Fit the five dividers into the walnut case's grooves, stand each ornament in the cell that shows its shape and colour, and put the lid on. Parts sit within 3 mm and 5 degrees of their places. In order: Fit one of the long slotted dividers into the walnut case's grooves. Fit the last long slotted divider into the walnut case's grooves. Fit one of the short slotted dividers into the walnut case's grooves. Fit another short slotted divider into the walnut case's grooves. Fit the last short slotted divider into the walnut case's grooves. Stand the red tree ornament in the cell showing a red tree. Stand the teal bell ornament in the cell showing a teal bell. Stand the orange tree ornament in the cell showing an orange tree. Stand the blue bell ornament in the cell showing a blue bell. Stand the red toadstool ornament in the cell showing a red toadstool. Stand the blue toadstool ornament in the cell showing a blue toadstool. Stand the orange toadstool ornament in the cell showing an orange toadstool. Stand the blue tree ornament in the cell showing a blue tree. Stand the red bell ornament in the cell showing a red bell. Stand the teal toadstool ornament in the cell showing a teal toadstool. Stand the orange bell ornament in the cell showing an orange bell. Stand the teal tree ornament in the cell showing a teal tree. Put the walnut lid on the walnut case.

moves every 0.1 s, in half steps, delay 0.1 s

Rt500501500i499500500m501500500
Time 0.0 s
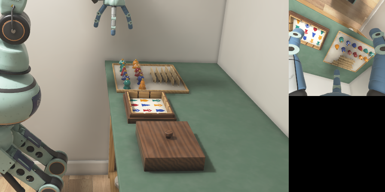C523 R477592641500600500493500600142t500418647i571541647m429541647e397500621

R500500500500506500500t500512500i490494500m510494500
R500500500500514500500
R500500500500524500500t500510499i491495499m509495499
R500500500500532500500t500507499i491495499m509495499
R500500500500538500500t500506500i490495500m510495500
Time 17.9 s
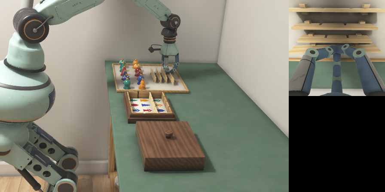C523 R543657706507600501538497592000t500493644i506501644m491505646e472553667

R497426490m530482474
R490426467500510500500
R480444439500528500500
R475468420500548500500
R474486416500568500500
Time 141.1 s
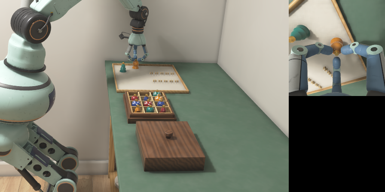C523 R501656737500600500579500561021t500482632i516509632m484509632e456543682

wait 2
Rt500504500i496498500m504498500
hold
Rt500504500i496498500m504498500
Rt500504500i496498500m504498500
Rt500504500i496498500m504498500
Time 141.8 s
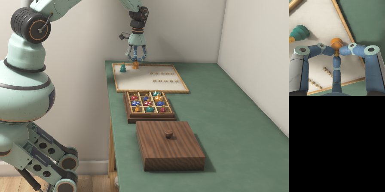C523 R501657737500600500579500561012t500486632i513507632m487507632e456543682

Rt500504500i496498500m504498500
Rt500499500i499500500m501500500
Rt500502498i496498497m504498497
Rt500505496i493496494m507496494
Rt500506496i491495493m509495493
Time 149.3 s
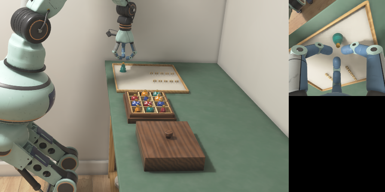C523 R486650720500600500579500561021t500481632i516509633m484509632e447526671

hold
hold
hold
R502516499
R502534499
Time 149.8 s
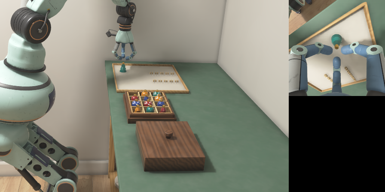C523 R486650720500600500579499561021t500481632i516509633m484509632e447526671

R500534500
R500526500
R499514498
hold
hold
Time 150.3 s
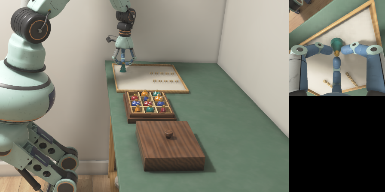C523 R486657720500600500579500561021t500481632i516509633m484509632e450530673

hold
Rt500505501i495498500m504498501
Rm504498501
Ri495498500m504498500
Rt500505500i495497500m505497500
Rt500505500i495497500m505497500
Rt500505500i498498500m505497500
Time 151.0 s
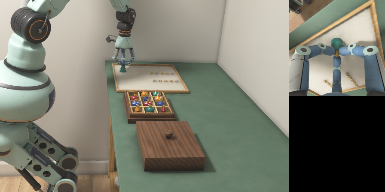C523 R486657720500600500579500561011t500486633i512507633m488507633e450530673

Rt500501498i496498497m503498497
Rt500504495i493496493m507496493
Rt500506494i490494491m509494491
Ri491495493m509495493
R500490500
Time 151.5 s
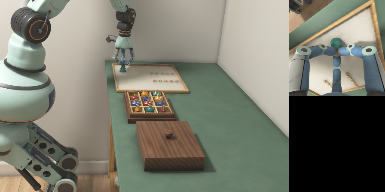C523 R486657720500600500579500561007t500488632i510506632m490505633e450530673

R501470502
R500448497
R501428489
R507430467
R512448437
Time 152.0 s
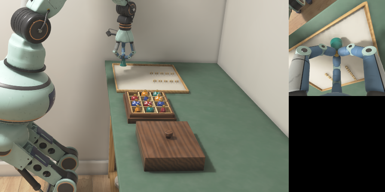C523 R486646719500600501579499561007t500488632i510506632m490505633e446524669

R514470415
R516488401
R516498398
R516500398
R518500397
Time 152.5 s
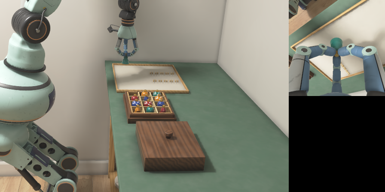C523 R490639696500600501579499561007t500488632i510506632m490505633e442516655

R517500400
R516500398
R516500398
R518500397
R517500400
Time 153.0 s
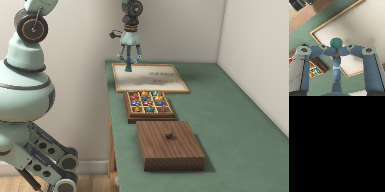C523 R494639668500600501579499561007t500488632i510506632m490505633e441512643

R516500401
R516500401
R517502400
R517504402
R515510416
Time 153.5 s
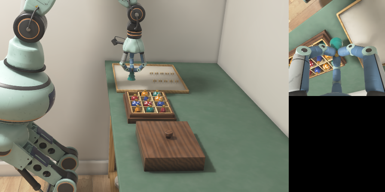C523 R499639641500600501579499561007t500488632i510506632m490505633e441511635

R511518440
R506518465
R503508488
hold
R500500500
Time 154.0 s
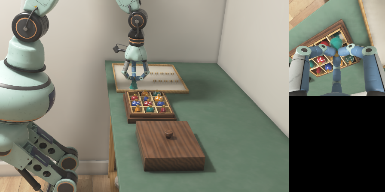C523 R501642626500600500579499561007t500488632i510506632m490505633e445513630

hold
R500512500500502497500
R500532503502500493500
R500548503503500495500
R500554500
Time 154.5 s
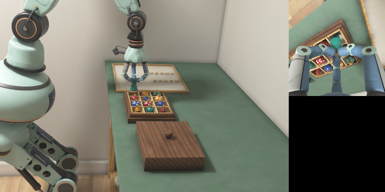C523 R501645627503600501579497561007t500488632i510506632m490505633e446514630

R500550500
R500536500
R500522500
hold
hold
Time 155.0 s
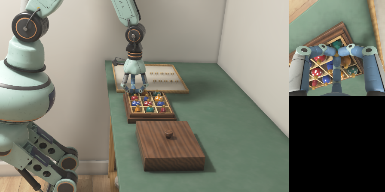C523 R502657627503600502579496561007t500488632i510506632m490506633e454520630

Rt500504498i493496496m507496495
Rt500501499i498498498m503499498
Rt500499500i501500500m499500500
Rt500497500i503502500m497502500
Rt500495500i504503500m495503500
Rt500482500i515509500m485509500
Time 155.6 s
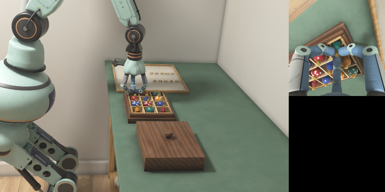C523 R502657627504600502579496561010t500487632i511506633m489506633e454520630

Rt500485500m487508500
Rt500490500i510505500
hold
Rm499500500
hold
